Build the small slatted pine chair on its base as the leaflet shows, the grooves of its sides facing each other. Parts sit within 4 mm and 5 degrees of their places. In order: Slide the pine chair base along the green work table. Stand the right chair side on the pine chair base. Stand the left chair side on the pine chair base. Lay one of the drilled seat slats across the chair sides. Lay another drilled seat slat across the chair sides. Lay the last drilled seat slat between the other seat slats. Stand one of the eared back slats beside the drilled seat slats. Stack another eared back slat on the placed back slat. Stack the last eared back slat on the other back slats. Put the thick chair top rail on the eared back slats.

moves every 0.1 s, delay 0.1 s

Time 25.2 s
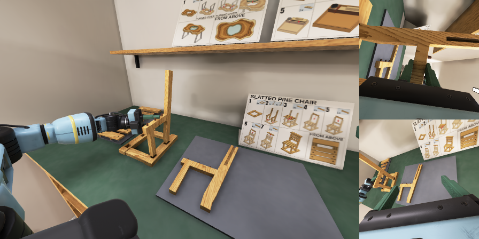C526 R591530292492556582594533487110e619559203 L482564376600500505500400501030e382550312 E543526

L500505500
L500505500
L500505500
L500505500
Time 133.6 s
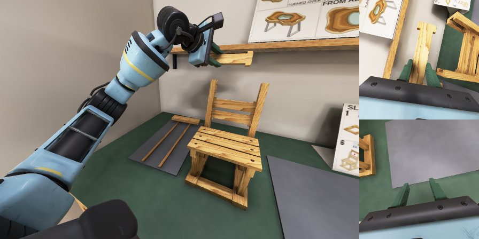C526 R600573254526582551589500454052e623560166 L545500377578533553484593466033e446534343 E543526

L525511489513501494500
L514517491508501496500
L504520495e493509501
L499513498
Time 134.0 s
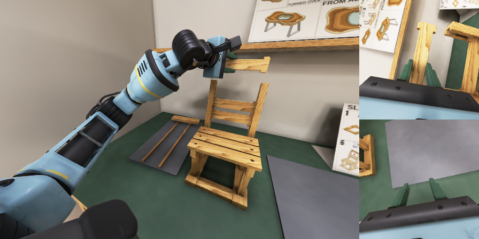C526 R600573254526582551589500454052e622560166 L555505372581516557492598484033e448541344 E543526

hold
hold
hold
L500502500
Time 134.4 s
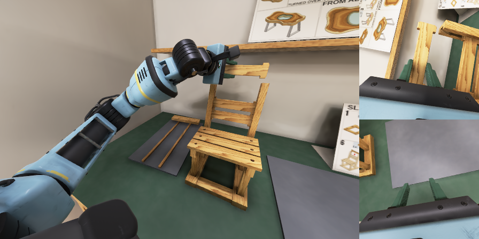C526 R600573254526582551589500454052e623560166 L555508372581516556492598484033e446542345 E543526

L500504499
L501505499501499501500
L501505499
L500505499
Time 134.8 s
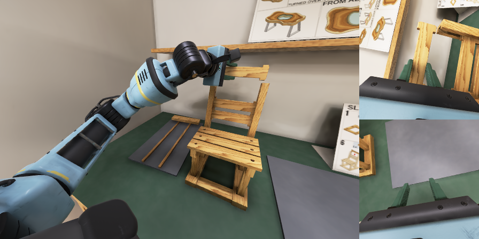C526 R600573254526582551589500454052e623560166 L555510371580516557491598485033e446542345 E543526

L499506499
L499505499
L500505499
L500505499
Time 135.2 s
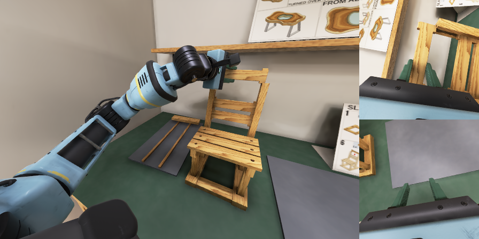C526 R600573254526582551589500454052e623560166 L555512371580516557491598485033e445544345 E543526

L500505500
L499505500
L499505499
L500504499
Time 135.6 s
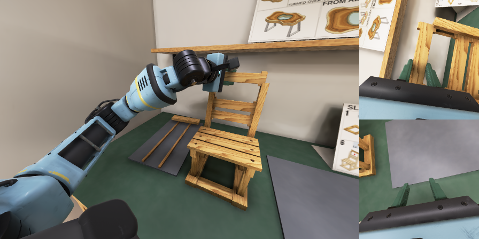C526 R600573254526582551589500454052e623560166 L555515371580516557491598485033e444545345 E543526

hold
L500501500
hold
hold
L499509499
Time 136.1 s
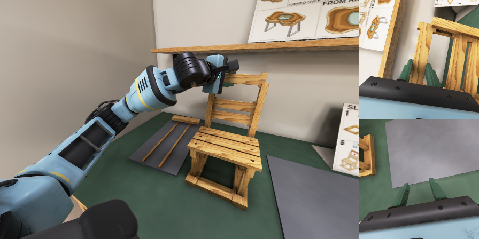C526 R600573254526582551589500454052e623560166 L555516370580516557491598485033e444546345 E543526

L499518497
L499522497
L498521497
L498515498
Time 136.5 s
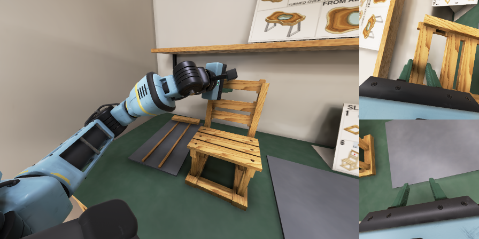C526 R600573254526582551589500454052e623560166 L554522369580516557491598485033e442549345 E543526

L499509499
L500506499
L500506499
L500504500
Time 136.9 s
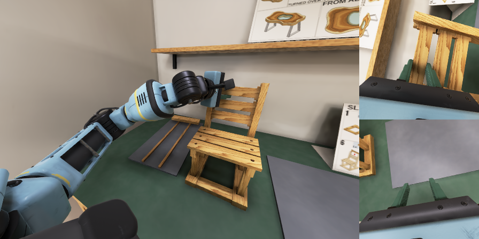C526 R600573254526582551589500454052e623560166 L554527368581516557491598485033e440551345 E543526

hold
hold
L500501500500500500510
L500501500500500500507
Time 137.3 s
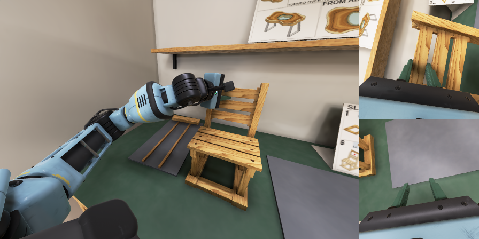C526 R600573254526582551589500454052e623560166 L554528368581516557492598484033e440552345 E543526

hold
hold
L499500499
L492498494
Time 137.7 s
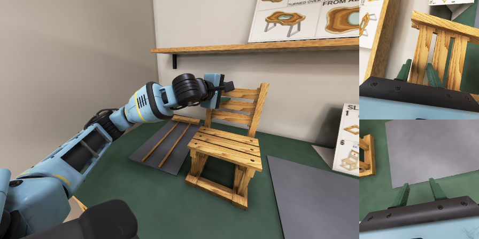C526 R600573254526582551589500454052e623560166 L553528368581516557492598485040e440552344 E543526

L482497489
L472497488
L465498490
L460500496
